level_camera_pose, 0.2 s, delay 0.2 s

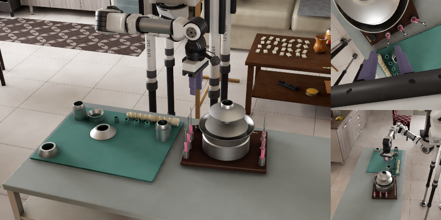R 79 781 1395, 1 100 0, -50 0 -87, 35. Base. Camera 1024, -2 53 85, 100 4 0
R520695599501600500450500413035 B500500500

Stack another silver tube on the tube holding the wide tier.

R497699609500600500450500413047
